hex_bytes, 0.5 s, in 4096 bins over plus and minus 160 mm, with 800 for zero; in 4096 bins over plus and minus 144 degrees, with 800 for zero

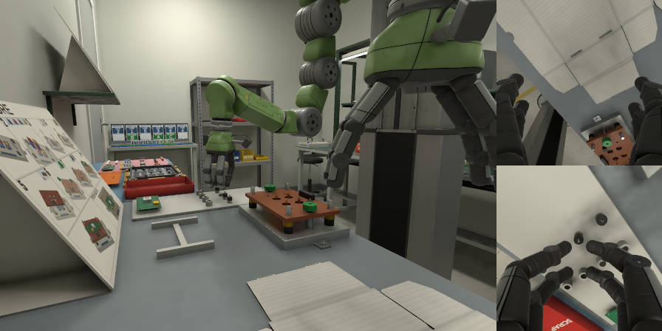R -85 173 765, -6 100 2, -30 0 -95, 16, tips 18 -16 146, 18 16 147, -18 16 146, -18 -16 147. L 164 55 272, 0 100 0, -98 0 19, 126, tips 18 74 147, 18 -74 147, -18 -74 147, -18 74 147. Base. Camera 228, 0 16 99, 100 1 0

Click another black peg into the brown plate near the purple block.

7F97F88457FE801801DC98007EC80880081480080081D8068007E3806800800800800800800000800800800800800800800800800800800800800800800
